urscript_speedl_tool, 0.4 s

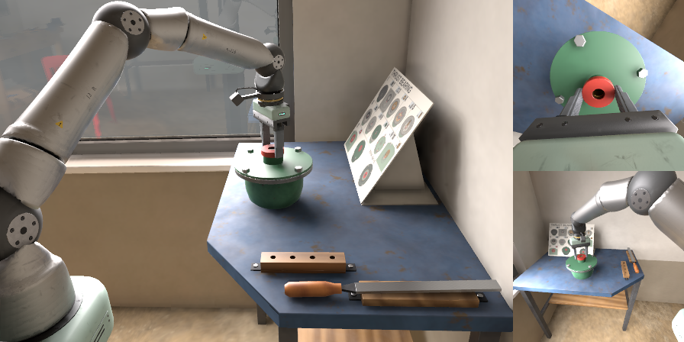R 20 407 1034, 0 100 1, -44 -1 90, 58. Camera 553, -2 41 91, 100 5 0

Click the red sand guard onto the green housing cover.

speedl(in_tool([0.000, 0.000, 0.017, 0.00, 0.01, 0.00]), a=5)
rq_move(143)
